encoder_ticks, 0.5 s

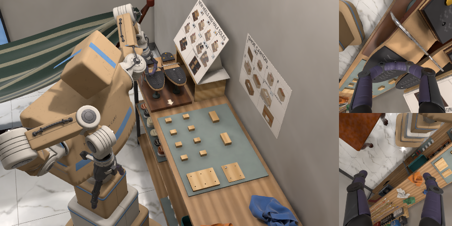R joints 160 30 -117 115 -78 58 77, 278 -240 500, 0 0 -100, 0 100 0, 126, tips 0 -74 146, 0 74 147. L joints 62 136 -144 86 4 30 -31, -120 665 151, 31 10 -95, -6 99 9, 0, tips 0 6 129, 0 -6 129. Torso joints 594. Base. Camera 818 -795 1619, -35 61 -72, 86 51 1
3869,2384,713,3356,1166,2706,2921,126,0,-74,146,0,74,147,2758,3592,407,3031,2094,2385,1691,0,0,6,129,0,-6,129,594,0,0,2048

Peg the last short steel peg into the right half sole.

3870,2385,711,3356,1165,2706,2919,126,0,-74,146,0,74,147,2640,3608,523,3184,2082,2306,1737,15,0,18,130,0,-17,130,594,0,0,2048
